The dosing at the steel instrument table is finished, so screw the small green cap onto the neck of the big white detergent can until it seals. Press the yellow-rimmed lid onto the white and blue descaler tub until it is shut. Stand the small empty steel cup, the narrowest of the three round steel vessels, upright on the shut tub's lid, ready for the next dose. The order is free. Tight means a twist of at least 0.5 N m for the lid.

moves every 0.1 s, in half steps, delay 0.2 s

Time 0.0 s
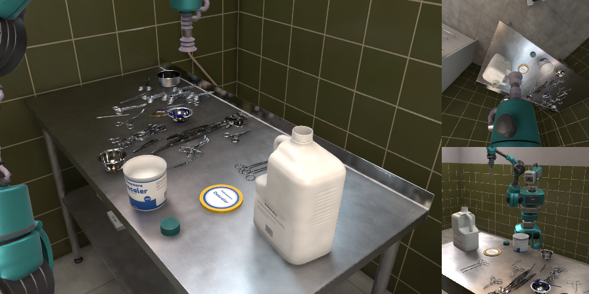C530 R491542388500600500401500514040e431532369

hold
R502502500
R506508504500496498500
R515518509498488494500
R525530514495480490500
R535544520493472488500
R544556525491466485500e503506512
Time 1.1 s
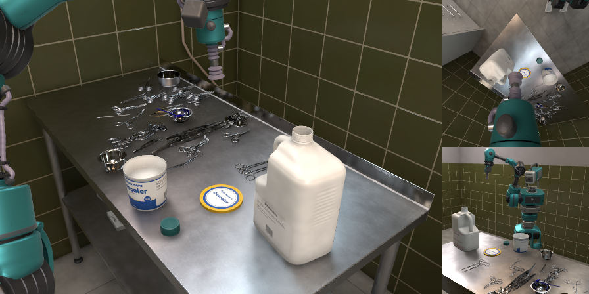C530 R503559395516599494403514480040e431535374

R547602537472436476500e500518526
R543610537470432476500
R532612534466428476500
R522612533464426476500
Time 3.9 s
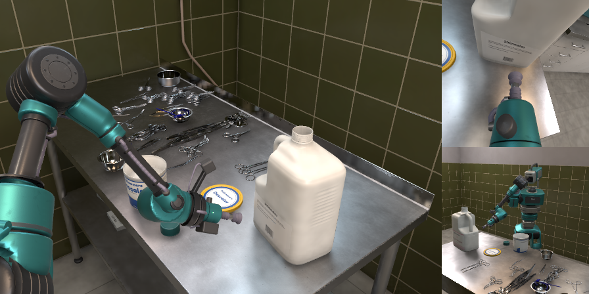C530 R515643420586538534550450430000e439567403

R544506523521492479500e513570521
R529504518511496489500
R521504511
R514500507
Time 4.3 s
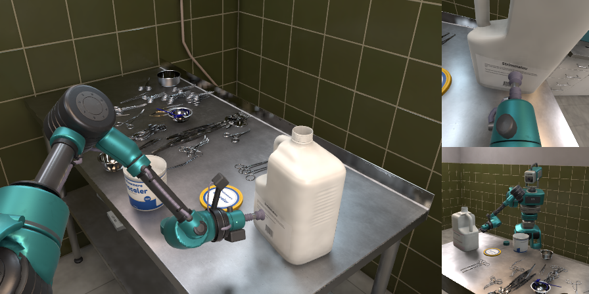C530 R526645426588513546546454424000e444581407

R512502507e498514504
R511502507e492518505
R508500505e492514503
hold
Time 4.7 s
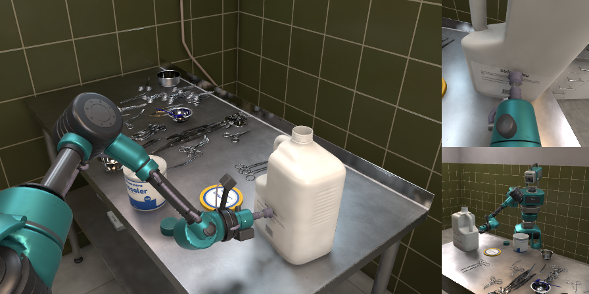C530 R529646428588512546546455424000e444584408

hold
R500502500
hold
R500500500
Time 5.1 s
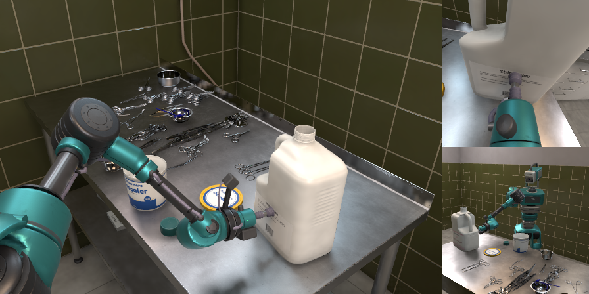C530 R530646428588512546546455424000e444585408

R492500495
R481498487
R473496482
R466496478
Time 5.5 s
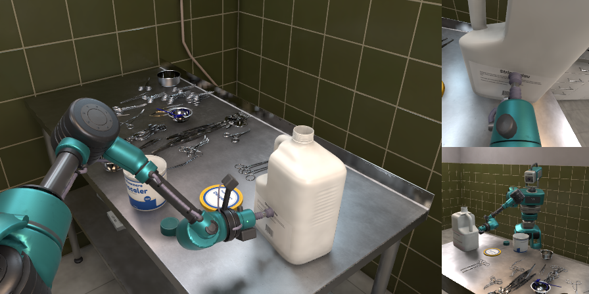C530 R529646427588512546546455424000e442585408

R466498478
R471498480
R479498483
R485498489
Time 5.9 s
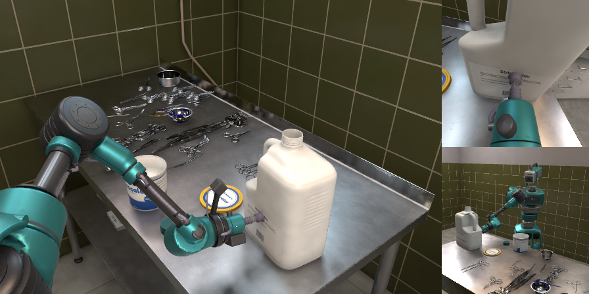C530 R523646423588512547546455424000e437584408

hold
hold
hold
hold
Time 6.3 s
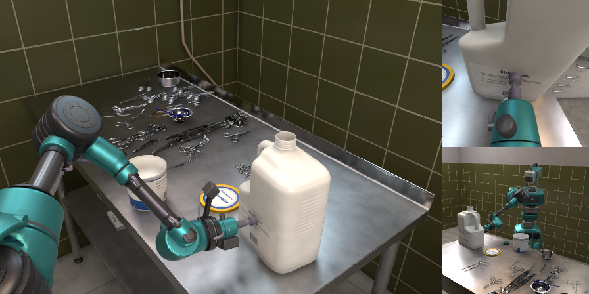C530 R520646421588512547546455424000e436584408

R500498500500500500530
hold
R498500498
hold
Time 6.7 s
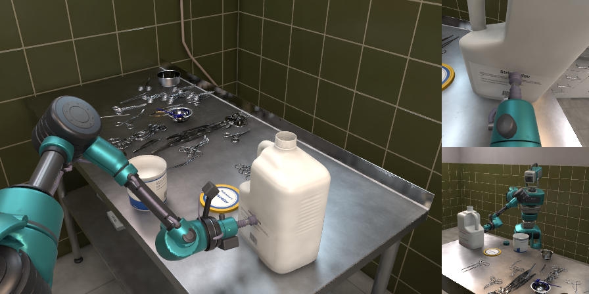C530 R520646421588511547546455424000e436584408

R500500500
hold
R494498498e500492500
R482496493e490488499
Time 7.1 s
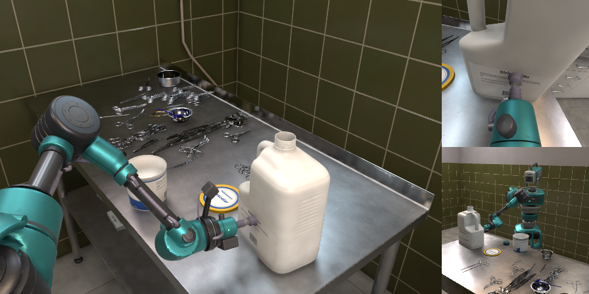C530 R520646421588512547546455424040e436584408

R467488490500500506500e478472493
R452476495501502516500e469442482
R444466506500504532500
R445452520501506544500
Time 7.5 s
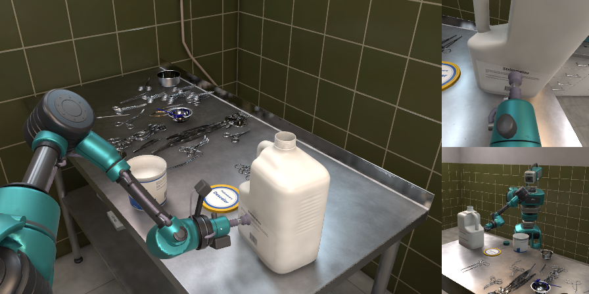C530 R513643420587517546549458423040e431577406

R450450535501508552500
R455454549500512554500
R462460563498514554500
R469470574498514554500
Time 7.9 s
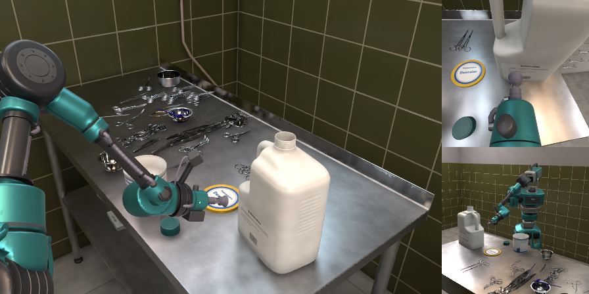C530 R502633427578547541555478419040e429551393

R475482578497516552500
R479494574495520548500
R466510562493522549500e498526524
R449530543493522551500e492532529
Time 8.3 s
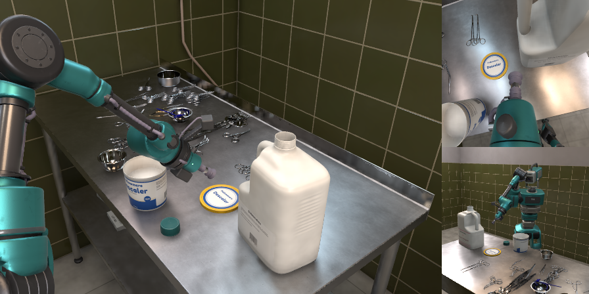C530 R496628444559575530549497413040e434546388

R439546518491522551500e500528524
R439552492489524547500e509520517
R444556476487526545500e511518515
R448552469485524543500e507520516
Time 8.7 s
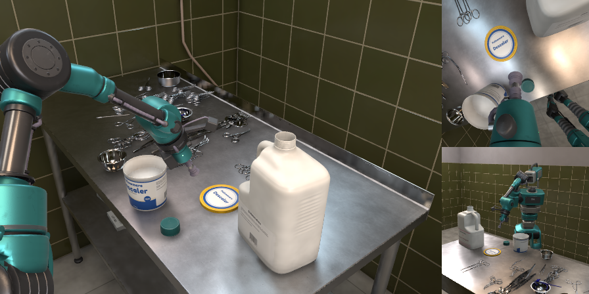C530 R484637449532593517532506405040e433552394

R456544471486522537500e507518514
R466538474488518529500e507518514
R477522481491514521500
R485518487493508512500
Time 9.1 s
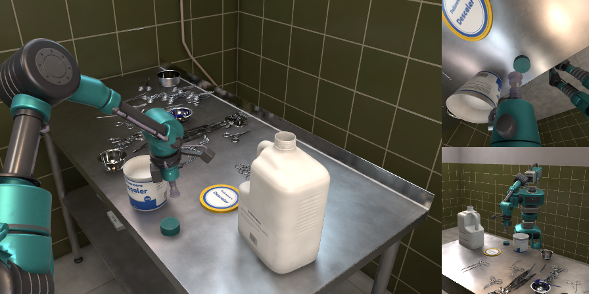C530 R474646443506600504514503401040e435556397

R491510493496504506500
R496504498498502502500
hold
hold
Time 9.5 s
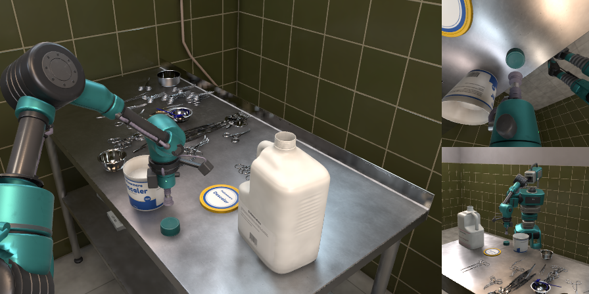C530 R472649441500600500509500400040e436558397

R502512500500500500460
R502528500e497518512
R500542502
R500550502e497536520
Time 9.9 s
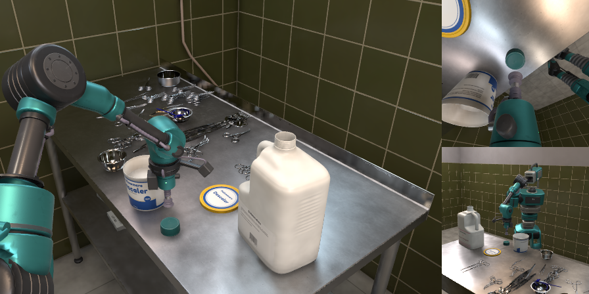C530 R472652441500600500509500400040e435560399

R502546500e495532516
R500542500e497530514
R498532500e499524512
R500514500e498512506
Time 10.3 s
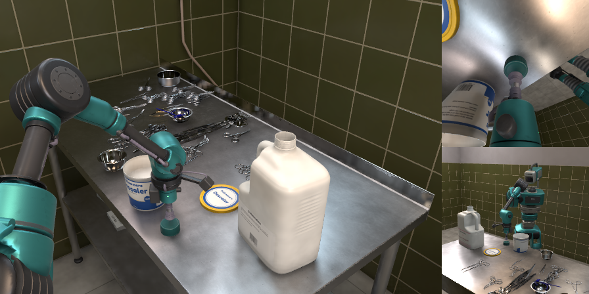C530 R472661441500600500509500400000e435565402

R500506498
hold
hold
R502488502500498500500
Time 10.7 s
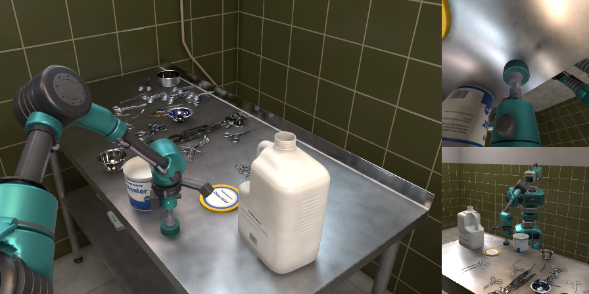C530 R472664441500600500509500400000e435568403

R506472504500492500500
R514456507500474500500
R525444510500454500500
R535436516500442500500
R539432517500436500500e525476486
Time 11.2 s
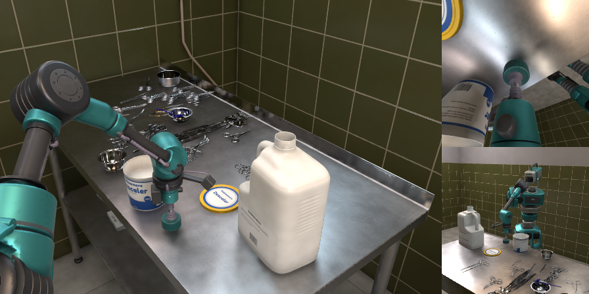C530 R474657442500600500523500403000e436564401

R543428515500432500500e519482489
R543428513500432500500e512490493
R545428509500432500500e514490493
R542432505498432500500e518490493
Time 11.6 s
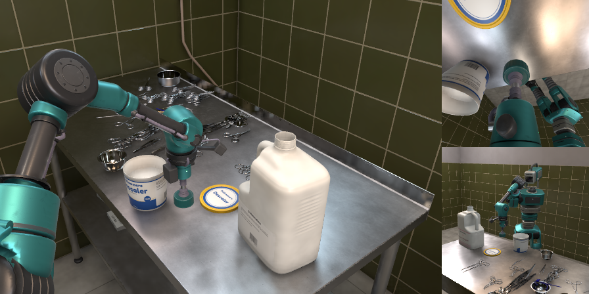C530 R483641446500600500567500426000e440560399

R540426501500432500500e516488495
R540422499500432500500e523482486
R540428495500432500500e529484488
R540426493500432500500e529484486
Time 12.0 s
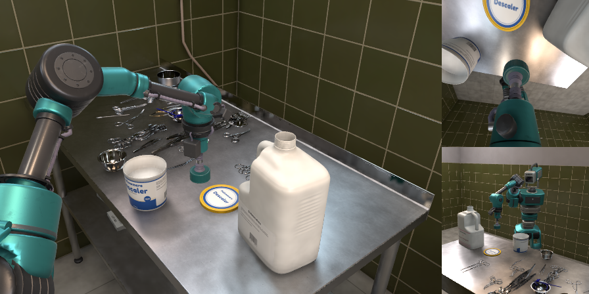C530 R492625446500600500595500469000e445557397

R538428494500432500500
R540424491500432500500
R543428487500434500500
R545432485500434502500
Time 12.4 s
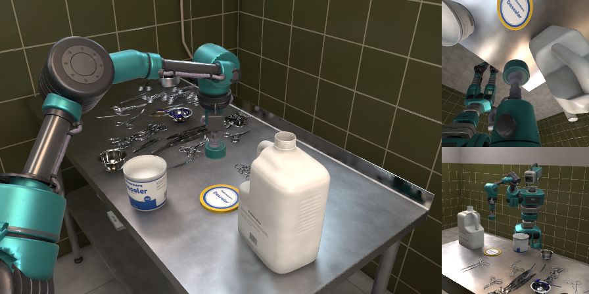C530 R501609445500600500598500520000e453553392

R549436483500432502500e551504483
R555442478500432500500
R562452472500432500500
R566462468500434500500
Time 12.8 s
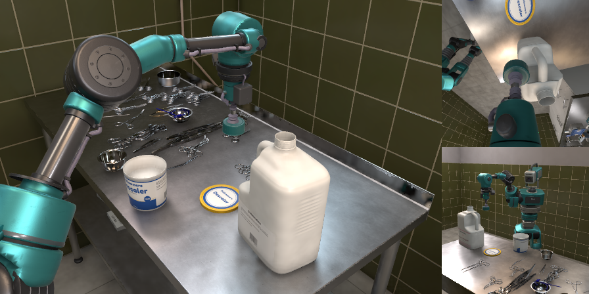C530 R511594441499600500575500566000e465553387

R566476466500442500500
R562486468500454500500
R552496471500474500500
R540502475e543534487
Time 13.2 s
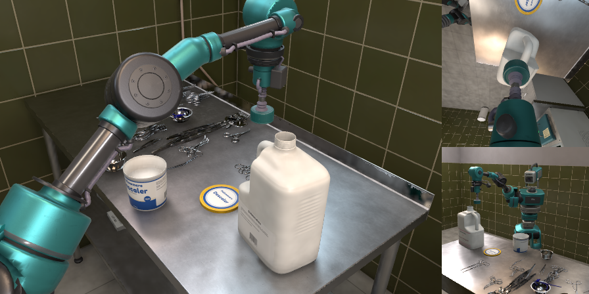C530 R526586434500600500538500593000e481560382

R525502486e528528492
R514504493e520516495
Re506504498
R502498500
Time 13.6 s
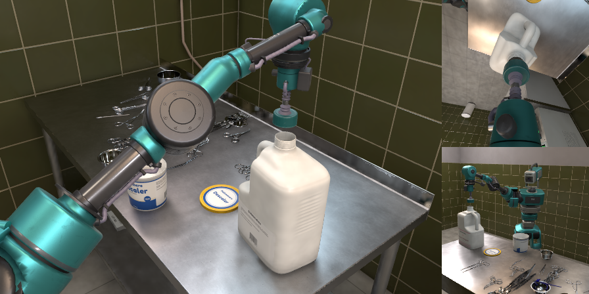C530 R533586430500600500531500595000e487565379

hold
hold
R502498500
hold
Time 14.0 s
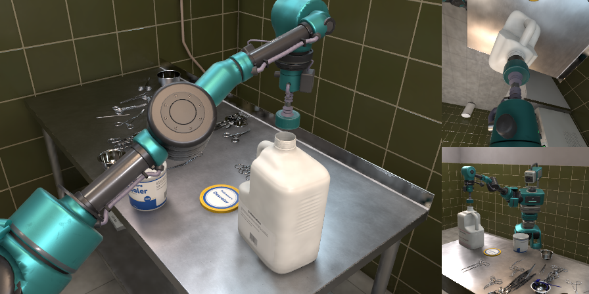C530 R534587429500600500531500595000e488566379

R500500500
hold
hold
R500512500
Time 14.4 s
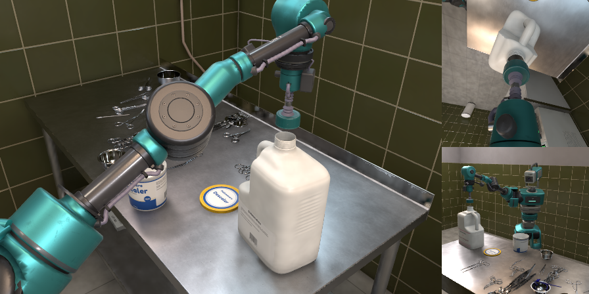C530 R534587429500600500531500595000e487566379

R496524502e455462521
R496528502e444456528
R494540502
R502508498
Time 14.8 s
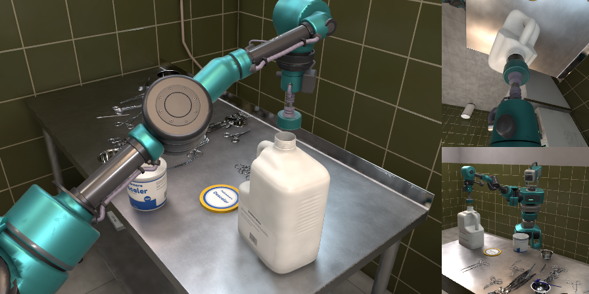C530 R534591429499600500531500595000e481562383

R500516500
R498516502
R500510500
R500506500
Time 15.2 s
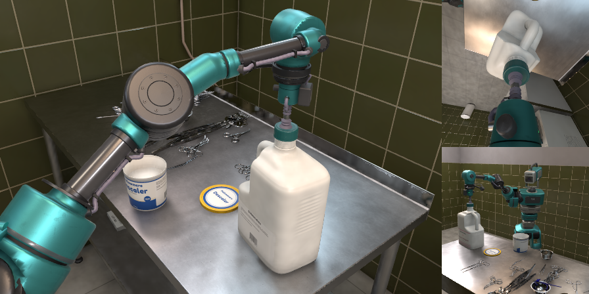C530 R534594429500600500531500595000e479560384

hold
hold
hold
R500502500
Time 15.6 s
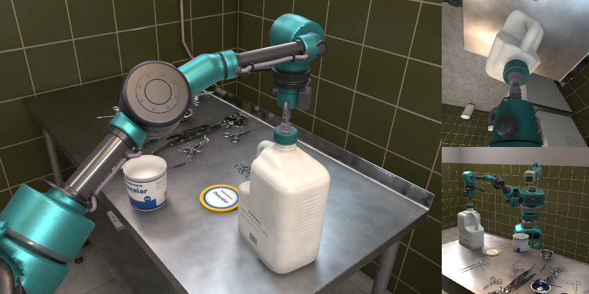C530 R534595429500600500531500595000e478560384

R500508500
R500514500
R500514500
R500514502500524500500
R500518502500566500500
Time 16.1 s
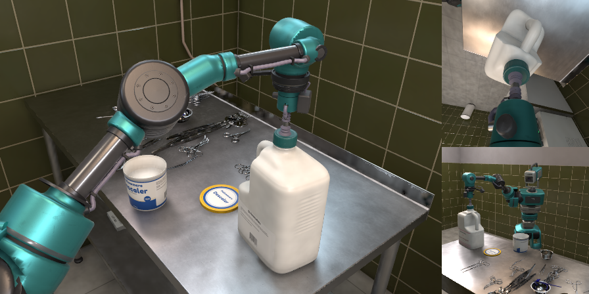C530 R534597429500600500531500595000e477559384

R500522502500596500500
R500526500498608500500
R500526500498610500500
R502526500498610502500
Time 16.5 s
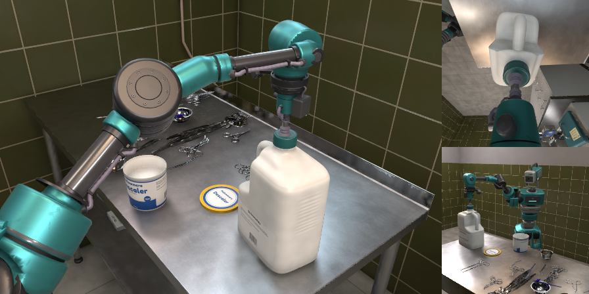C530 R533599429500600501581499559000e475561387

R502524500500608502500
R502526498498608500500
R502528498498608502500
R504530498498610502500
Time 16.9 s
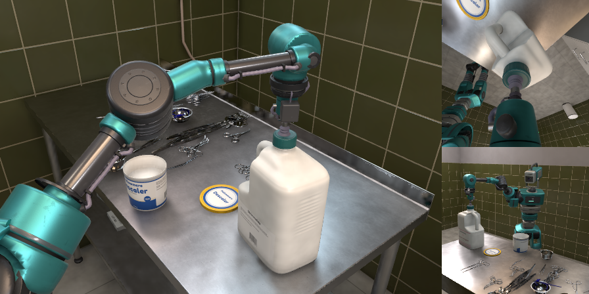C530 R533600429501600501598499482000e472563391

R504532498498610502500
R504532498498608502500
R504532500498610502500
R504532500498610502500
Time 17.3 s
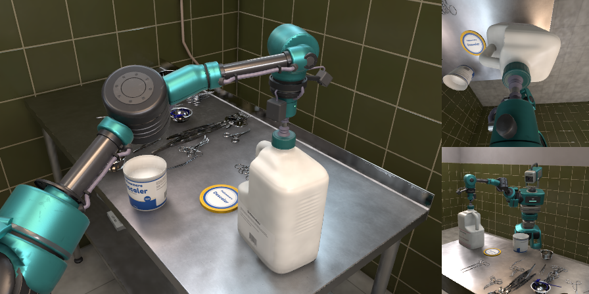C530 R533600429501600501555500417000e471566393

R504532500498608502500
R502530500498608502500
R502532500498610502500
R502532500498610502500
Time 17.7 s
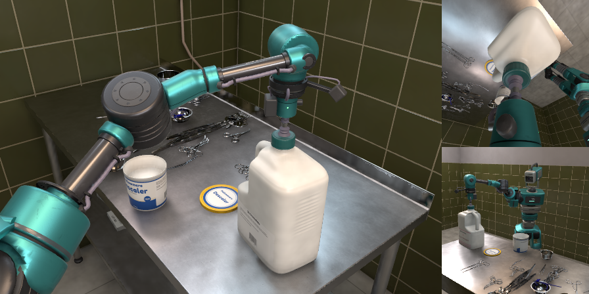C530 R533600429501600501477501403000e471569395

R502530502498608502500
R502532502498608502500
R502532502498584502500
R500530504498542502500
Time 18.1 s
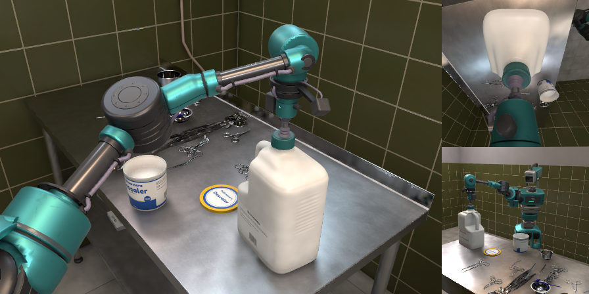C530 R533600429501600501414501449000e470571396

hold
hold
R502536504498516502500
R504540504498530502500
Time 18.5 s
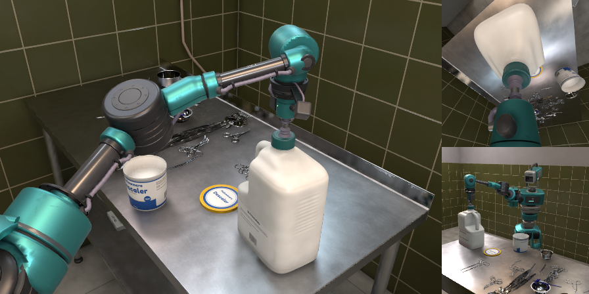C530 R533600429501600501406501466000e470572396

R504542504498536502500
R504542504498538502500
R502542504496538502500
R502542504496544502500
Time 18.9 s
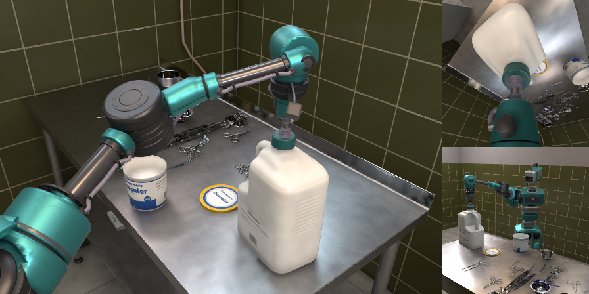C530 R534600429501600501401501489000e471573396

R502542504498570502500
R502540506498590502500
R504540506498564502500
R505542508498528502500
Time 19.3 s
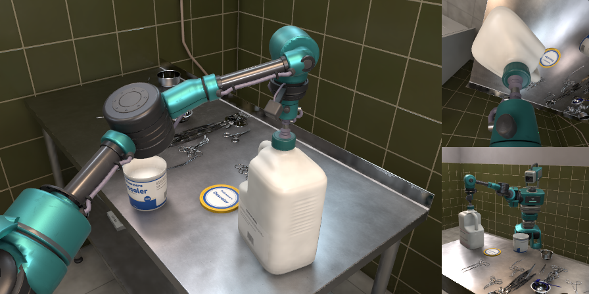C530 R533600428501600501406501535000e471574397

hold
hold
R506526506496504502500
R504512506494502504500
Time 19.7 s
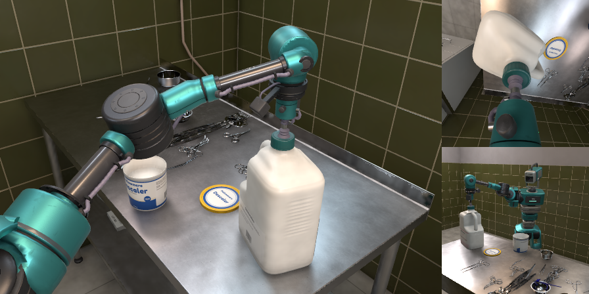C530 R533600428501600501410500544000e470574397

R504496506
R502480504498500502500
R498472500
R496470496e507476484
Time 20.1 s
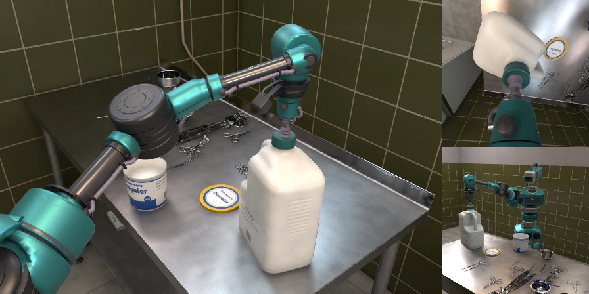C530 R534599429499600499410499545000e473573396

R496476498e509480485
R498480500e511484485
R502484502
R506482502500500498500
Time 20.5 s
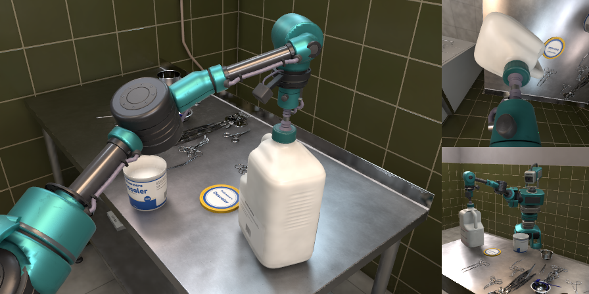C530 R534594429499600499411499545000e474569393

R508484503
R510492503502500498500
R510498503
R510498503502500498500
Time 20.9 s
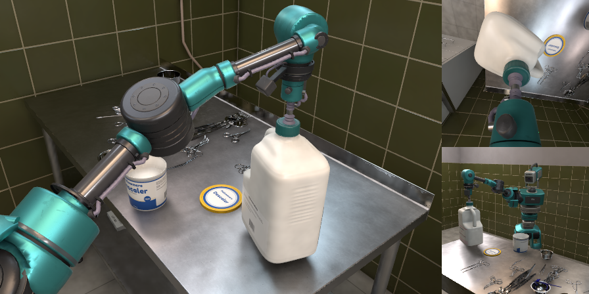C530 R536592430500600500411500545000e480569389

R510500501
R508502501
R504506502
R500510500e498504504
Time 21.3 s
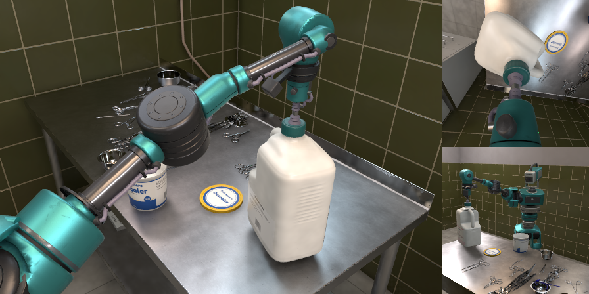C530 R539593431501600501411500545000e487571383

R498510500
R496508498498500500500
R498506496498500500500
R496506498
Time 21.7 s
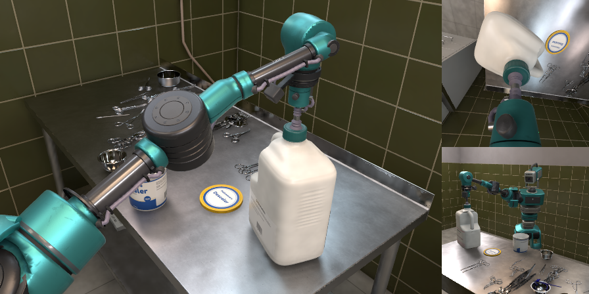C530 R539596431501600501411500545000e485572386

R496502498498500500500
hold
hold
hold
